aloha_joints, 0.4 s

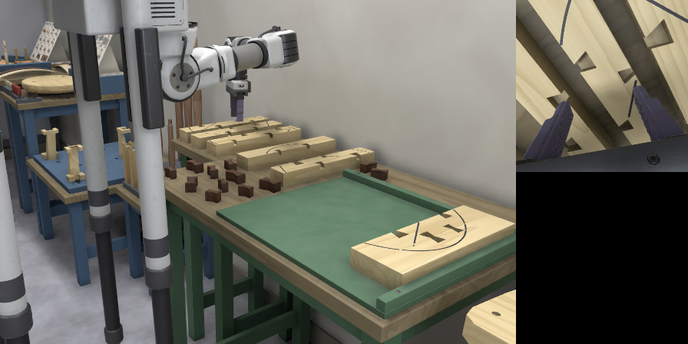R joints -5 95 -97 76 -83 85 -81, 689 410 91, -1 -1 -100, 33 94 -1, 67. Torso joints 636. Base. Camera -272 -1023 485, 56 76 -33, 81 -59 0
[-0.085, 1.660, -1.690, 1.322, -1.447, 1.490, -1.413, 0.61, 0.636, 0.000, 0.000, 0.000]

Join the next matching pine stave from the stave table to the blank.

[-0.393, 1.611, -1.686, 0.855, -1.461, 1.500, -1.860, 0.61, 0.636, 0.000, 0.000, 0.000]
